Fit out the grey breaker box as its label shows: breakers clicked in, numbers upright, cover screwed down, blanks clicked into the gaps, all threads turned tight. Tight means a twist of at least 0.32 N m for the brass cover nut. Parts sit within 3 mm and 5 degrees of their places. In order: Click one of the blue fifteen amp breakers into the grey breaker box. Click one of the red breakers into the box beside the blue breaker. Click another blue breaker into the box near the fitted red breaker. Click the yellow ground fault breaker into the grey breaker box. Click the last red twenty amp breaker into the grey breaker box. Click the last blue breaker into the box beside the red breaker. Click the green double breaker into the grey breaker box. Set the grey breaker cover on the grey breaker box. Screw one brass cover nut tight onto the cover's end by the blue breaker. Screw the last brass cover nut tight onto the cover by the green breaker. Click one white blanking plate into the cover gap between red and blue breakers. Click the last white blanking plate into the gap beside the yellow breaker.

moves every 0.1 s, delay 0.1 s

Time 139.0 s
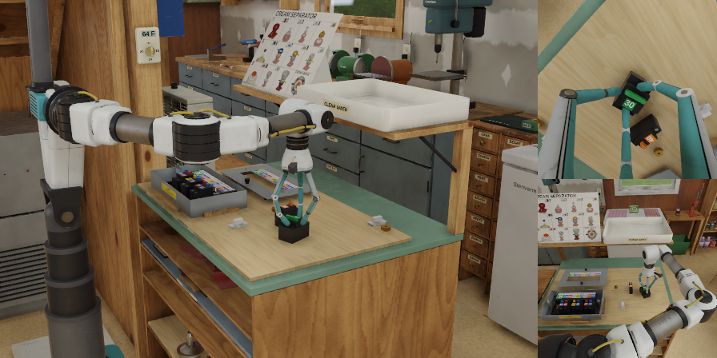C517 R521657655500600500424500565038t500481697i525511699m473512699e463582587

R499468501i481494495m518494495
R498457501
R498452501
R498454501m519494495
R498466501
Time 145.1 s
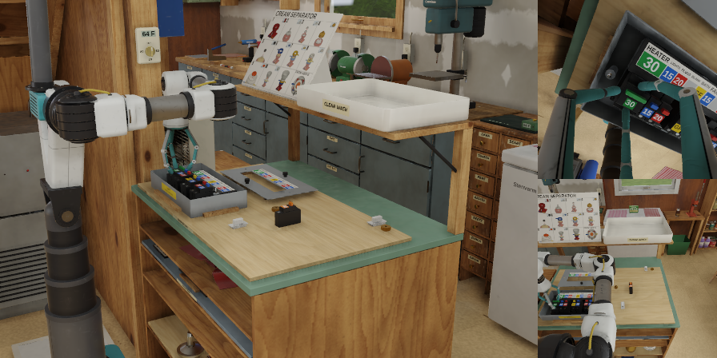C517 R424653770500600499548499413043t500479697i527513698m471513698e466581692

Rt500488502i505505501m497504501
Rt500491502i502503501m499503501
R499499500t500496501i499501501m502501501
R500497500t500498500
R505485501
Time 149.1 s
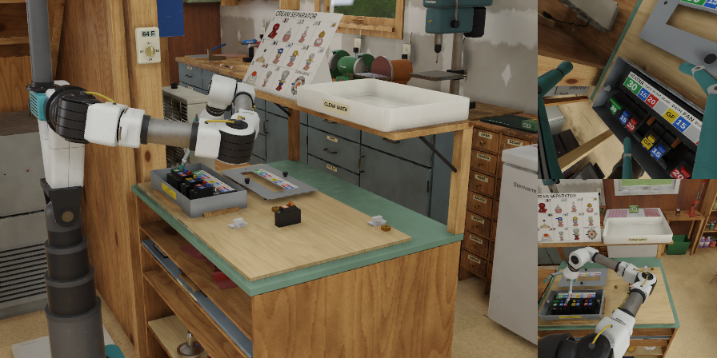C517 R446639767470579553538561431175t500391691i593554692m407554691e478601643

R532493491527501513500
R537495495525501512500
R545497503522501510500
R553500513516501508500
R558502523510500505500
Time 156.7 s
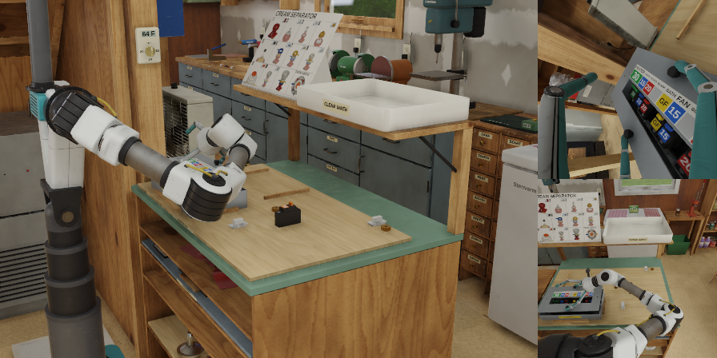C517 R440634751456542579520591463163t500433704i588544698m413544697e464622607

R498499501
R498503501
R497508502499500499500
R497513501
R498514501
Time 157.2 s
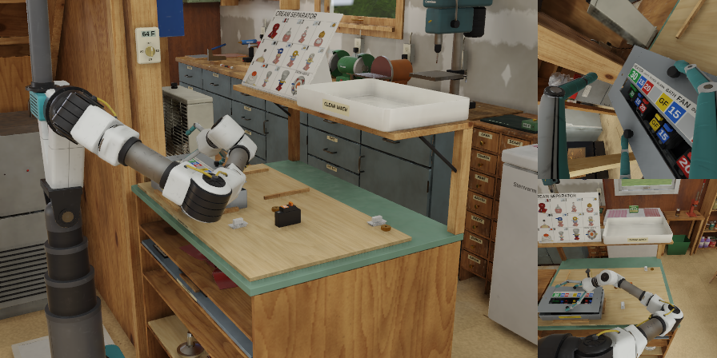C517 R440636751457543579521590463163t500433704i588544698m413544697e464623607

R498513501
R499511500
R498509500
R499507500
R499505500
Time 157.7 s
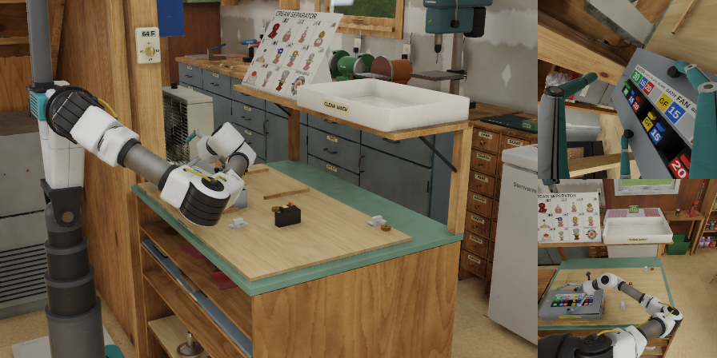C517 R440641751457543579521590462163t500433704i588544698m413544697e463625607

R499504500
R498504500
R498503500
hold
hold
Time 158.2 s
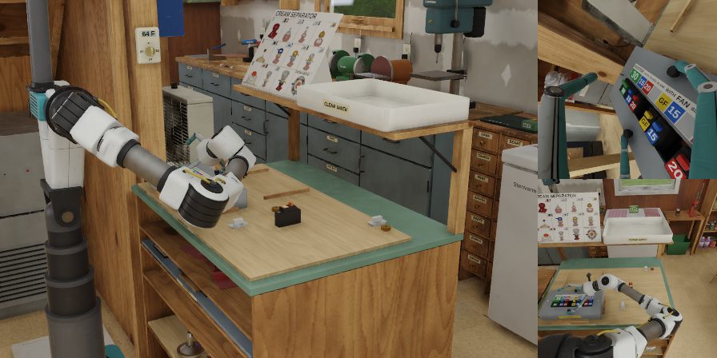C517 R440643751457543579521590462162t500433704i588543698m413542698e462626607

hold
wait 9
Rt500499500i474491506m525491506
R498497501t500487498i484497504m515497504
Rt500467491i501506497m498507497
R498495502t500460486i510512492m489512492
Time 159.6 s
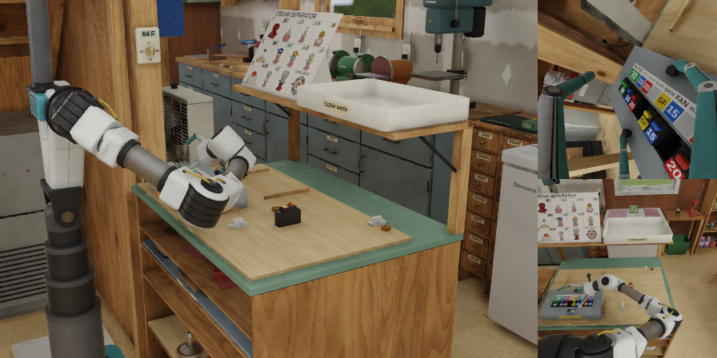C517 R440643751457543579521590462168t500423703i588542697m412541698e462626607

R498496501i511513491m488513491
R499496501t500488494i508510493m492511493
R498496501i502504498m499505498
Ri499501501
R498496501
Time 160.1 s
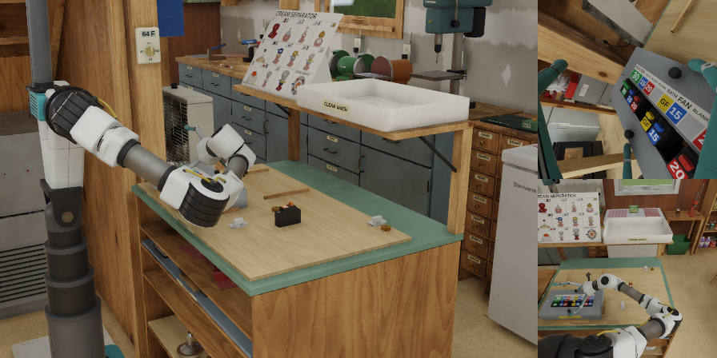C517 R440642751457543579521590462175t500388689i599557688m402557688e463625607

R498493501
R499486501
R499479501
R499472501
R498471500
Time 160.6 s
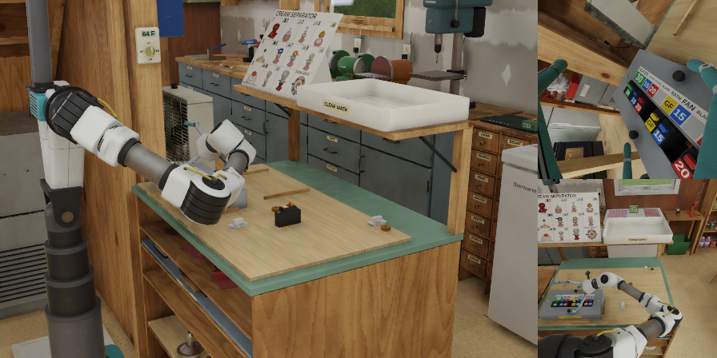C517 R440637752457543579521590462175t500387689i598556689m402556689e464623608

R498477500
R498486500
hold
hold
hold
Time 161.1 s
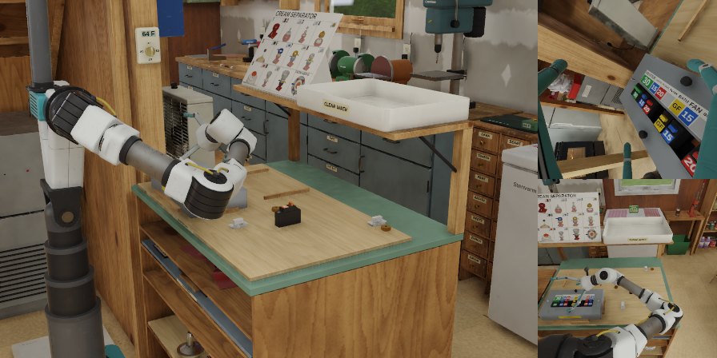C517 R440631751457543579521590462175t500387689i598556689m402556689e465621608

hold
Rt500501501i499500501m501499501
Rt500505504i496498503m504497504
Rt500510507i491495507m509495507
Rt500513508i488493508m512493508
Rt500510506i490494507m510495507
hold
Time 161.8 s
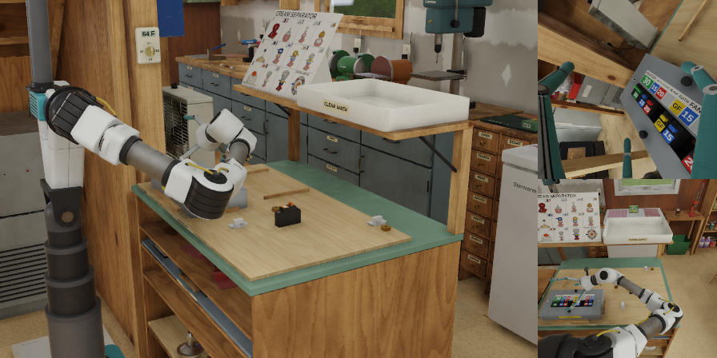C517 R440631751457543579521590462175t500400697i587550697m413550697e465621608

Rt500502501
Rm501499500
hold
R503499498498501500500t500506500i495497500m505497500
R512500492495501499500t500511500i490494500m509495500
R522501487493502498500t500512500i491495500m510494500
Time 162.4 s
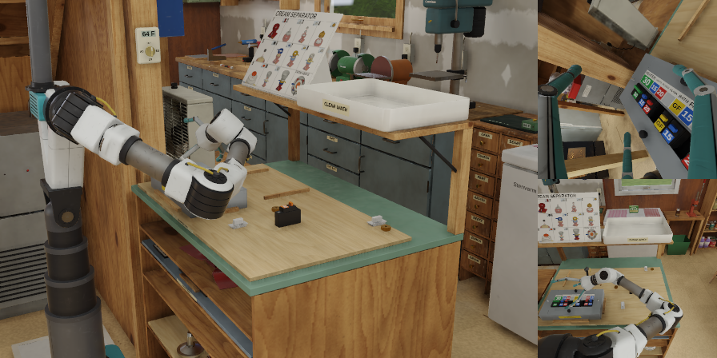C517 R441631751457544579521590461166t500411700i577545700m423545700e466620608

R527502483492502497500t500512500i491495500m510494500
R530501481491502497500t500512500i491495500m510494500
R530501481490502496500t500512500i491495500m510494500
R530501481490502496500t500512500i491495500m510494500
R531502481490502496500t500512500i491495500m510494500
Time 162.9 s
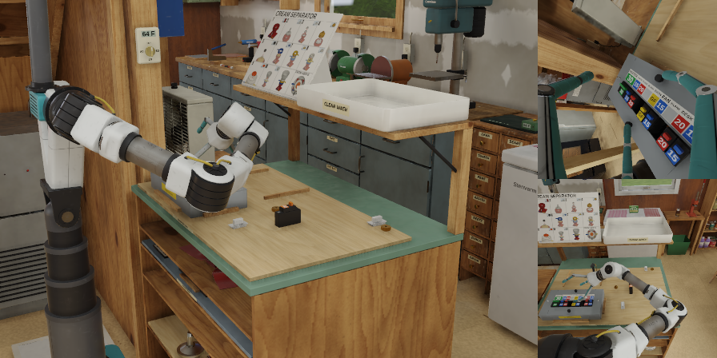C517 R451633745461554575523584451131t500429700i564537700m438536700e467615605

R531502480490502497500t500512500i491495500m510494500
R530502480491502497500t500512500i491495500m510494500e502483493
R530502481491503496500t500512500i491494500m510494500
R530502481491503496500t500512500i491494500m510494500
R530501481490503496500t500512500i490494500m510494500
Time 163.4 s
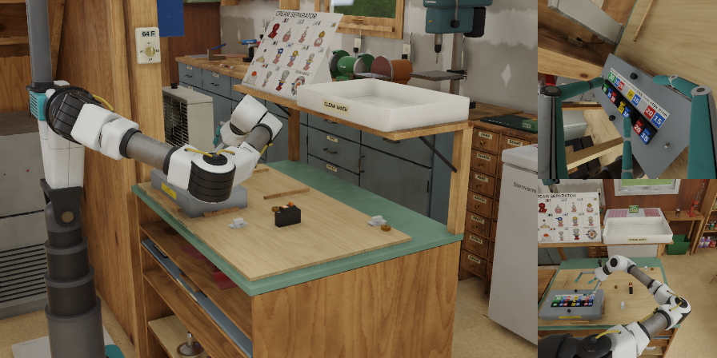C517 R464635737466564569525577441093t500450700i549528700m455526700e468609603

R530502481490503496500t500512500i490495500m510494500
R530502481490503496500t500512500i490494500m511494500
R530502481491503496500t500505500i490494500m510494500
R530502481491502496500t500504500i490494500m505498500
R530502481491502496500i495497500m503498500
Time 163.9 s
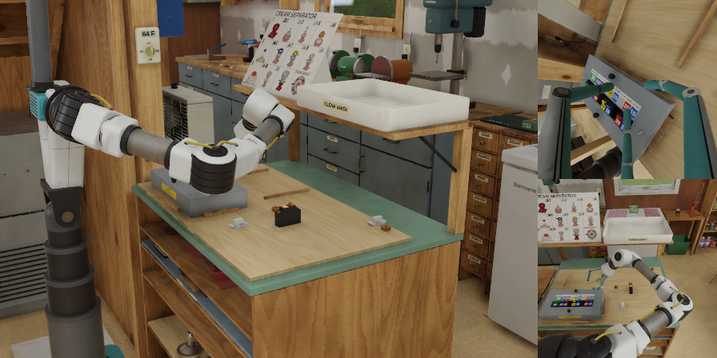C517 R476637729472574562526568431057t500466700i533519700m471517700e469604603

R530502482490503496500i498499499m502499499
R530502482490503496500i498499500m501499500
R530502481491503496500i498499500
R530502481491503495500
R530502481491503495500
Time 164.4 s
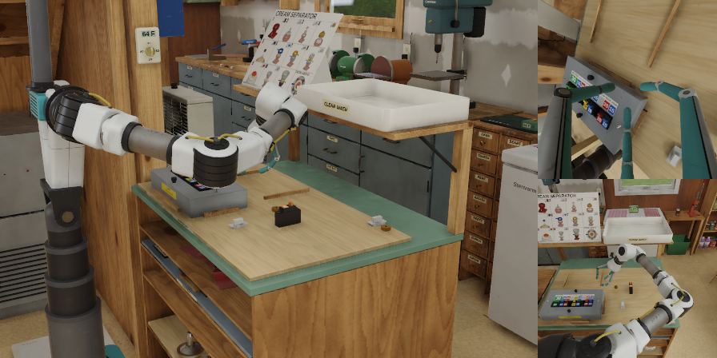C517 R489639722477582553527558423051t500468700i528516700m472516700e470600604

R530503481491503495500
R528506482491503496500
R527511483492503496500
R523517485493503496500
R519524488494502496500
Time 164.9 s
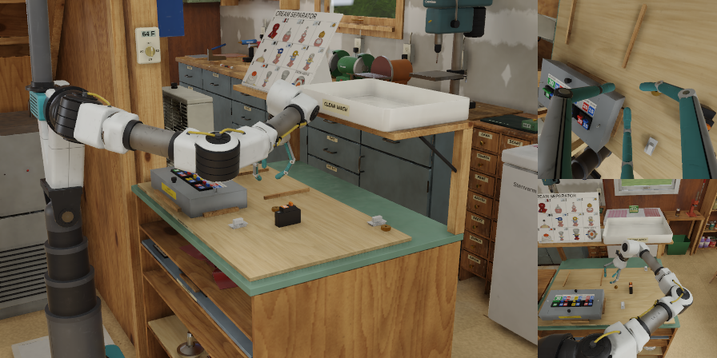C517 R501642714484588544527547416051t500468700i527516700m472516700e472597605

R513528492
R507531495497501498500
R503526498
hold
R499507500
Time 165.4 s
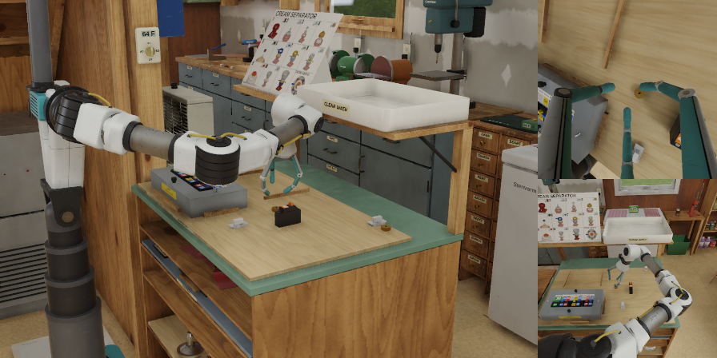C517 R506653711487591541527542413051t500468700i527516700m472516700e471599605

hold
hold
hold
R499510501
R499521501
R498530502
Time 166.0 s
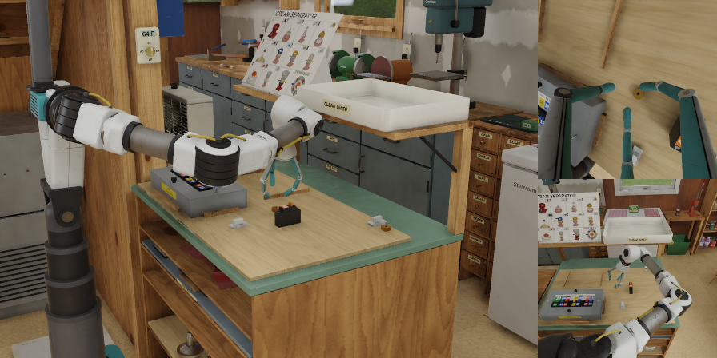C517 R506655711488591540527542413051t500468700i527516700m472516700e471601605

R498531503t500501500i499500500m501500500
R498525503500500500500t500505499i493496499m506496499
R498518503t500502500i498499500m502499500
R499510501t500506500i495497500m505497500
Rt500511500i492495500m508495500
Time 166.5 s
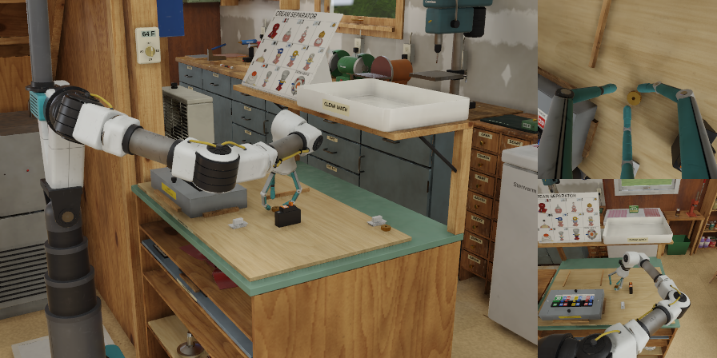C517 R506665712487591540527542413043t500471699i523514699m476514699e470605606

R499501499t500503500i499499500m501500500
Rt500504499i493496498m507497498
R499499499t500506497i489494496m511494496
Rt500511497i485492496m515491496
Ri486494496m514493496
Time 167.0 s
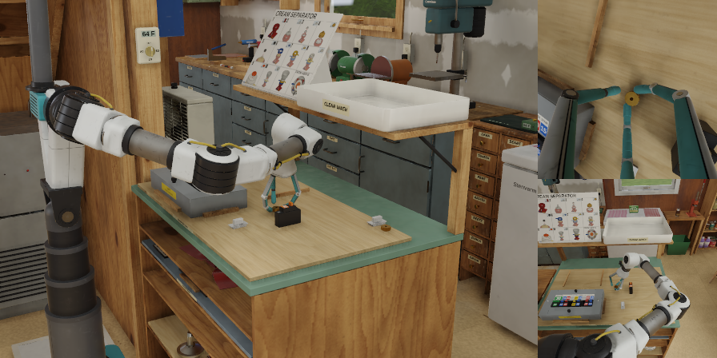C517 R506667712487591540527542413024t500484697i517507698m482508698e470605606

hold
hold
hold
R498499500
R498493500e501495499
R498481500
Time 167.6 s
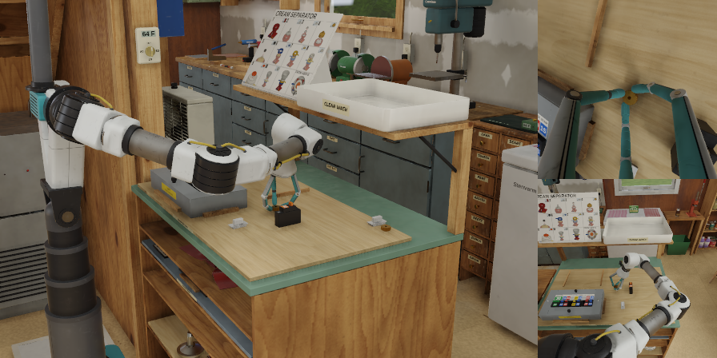C517 R506667711487591540527542413020t500488696i517505698m482506698e470605605

R499464500m514497496
R498446500
R492436501498494499500
R482435503496484497500
R468448505494469495500
